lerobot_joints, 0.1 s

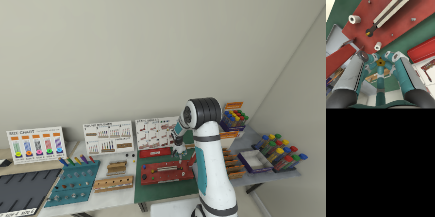R joints -3 36 118 -17 31 22, 496 -14 129, -6 -16 -99, 100 -7 -5, 19, tips 0 -18 147, 16 -5 147, 10 14 147, -10 14 147, -16 -5 147. Torso joints 755. Base. Camera 29 177 956, 80 -9 -60, -11 -99 0
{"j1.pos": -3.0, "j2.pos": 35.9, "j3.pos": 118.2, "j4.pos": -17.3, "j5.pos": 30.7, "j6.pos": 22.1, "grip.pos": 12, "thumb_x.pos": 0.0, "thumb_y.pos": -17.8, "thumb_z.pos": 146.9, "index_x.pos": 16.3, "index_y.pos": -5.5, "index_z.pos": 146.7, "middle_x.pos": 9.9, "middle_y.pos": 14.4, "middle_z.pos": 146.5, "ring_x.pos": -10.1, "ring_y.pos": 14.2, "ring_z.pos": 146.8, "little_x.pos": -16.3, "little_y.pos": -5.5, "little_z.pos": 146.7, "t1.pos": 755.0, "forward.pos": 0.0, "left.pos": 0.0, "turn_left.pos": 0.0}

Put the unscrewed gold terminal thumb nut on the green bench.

{"j1.pos": -2.5, "j2.pos": 42.5, "j3.pos": 108.0, "j4.pos": -14.0, "j5.pos": 35.3, "j6.pos": 29.7, "grip.pos": 3, "thumb_x.pos": 0.0, "thumb_y.pos": -4.8, "thumb_z.pos": 139.9, "index_x.pos": -0.7, "index_y.pos": 0.5, "index_z.pos": 136.7, "middle_x.pos": 0.9, "middle_y.pos": -0.6, "middle_z.pos": 136.5, "ring_x.pos": -1.1, "ring_y.pos": -1.8, "ring_z.pos": 136.8, "little_x.pos": 0.7, "little_y.pos": 0.5, "little_z.pos": 136.7, "t1.pos": 754.9, "forward.pos": -0.1, "left.pos": 0.2, "turn_left.pos": 0.0}
